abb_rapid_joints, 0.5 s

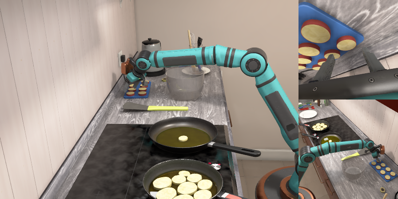R joints 39 25 70 -18 53 32, 777 -652 46, 25 -53 -81, 90 43 0, 66. Camera 1311 1169 717, -31 -88 -37, -93 35 -5
MoveAbsJ [39.0,25.3,70.4,-18.3,52.5,32.4], vmax, fine, tool0;
g_MoveTo 65.6;

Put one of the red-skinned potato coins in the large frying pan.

MoveAbsJ [39.1,25.3,70.6,-18.2,52.3,32.2], vmax, fine, tool0;
g_MoveTo 59.6;
